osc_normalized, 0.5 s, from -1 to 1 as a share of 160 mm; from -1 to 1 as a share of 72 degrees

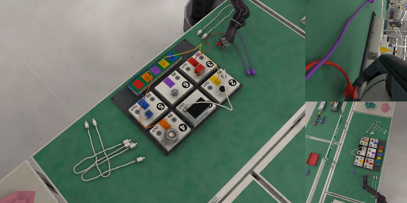R 237 -718 20, -63 -38 -68, 52 -85 0, 5, tips 13 26 104, 13 49 105, 6 37 56, -8 34 50, -17 33 46. Base. Camera 467 -1788 1486, -24 37 -90, 89 46 -5

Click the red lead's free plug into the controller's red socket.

[-0.364, -0.068, 0.397, 0.073, -0.155, -0.138, 1.00, 0.000, 0.000, 0.000, 0.000, 0.000, 0.000, 0.001, 0.007, -0.018, -0.003, 0.003, -0.009, -0.002, 0.007, -0.010, 0.000, 0.000, 0.000]
